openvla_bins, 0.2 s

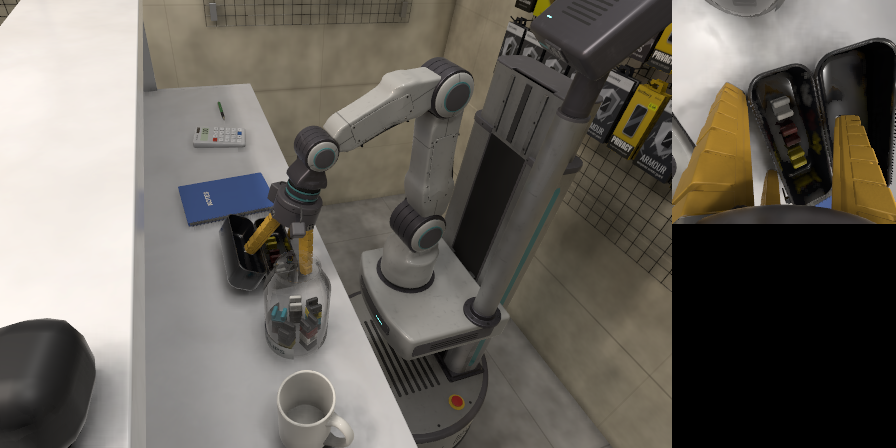R -112 64 873, -32 80 51, -89 -7 -45, 101. Camera 643, 7 -76 -64

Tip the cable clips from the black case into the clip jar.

128 131 130 128 128 128 255
